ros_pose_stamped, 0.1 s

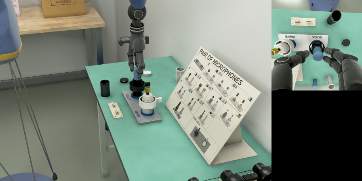R 637 -175 946, 1 2 -100, 12 99 3, 45, tips 0 -34 176, 15 33 178, -15 33 178. Base. Camera 138 -1417 1576, 32 82 -48, 93 -37 0
pose: {position: {x: 0.6368, y: -0.1753, z: 0.9461}, orientation: {x: 0.061, y: 0.998, z: 0.013, w: 0.005}}
gripper: {position: 0.0445}
thumb: {thumb_x: 0.0000, thumb_y: -0.0344, thumb_z: 0.1764}
index: {index_x: 0.0152, index_y: 0.0327, index_z: 0.1776}
middle: {middle_x: -0.0152, middle_y: 0.0325, middle_z: 0.1783}
base: {forward: 0.0000, left: 0.0000, turn_left: 0.000}

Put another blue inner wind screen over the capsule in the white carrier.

pose: {position: {x: 0.6391, y: -0.1744, z: 0.9639}, orientation: {x: 0.059, y: 0.998, z: 0.013, w: 0.007}}
gripper: {position: 0.0450}
thumb: {thumb_x: 0.0000, thumb_y: -0.0338, thumb_z: 0.1764}
index: {index_x: 0.0152, index_y: 0.0331, index_z: 0.1775}
middle: {middle_x: -0.0152, middle_y: 0.0328, middle_z: 0.1780}
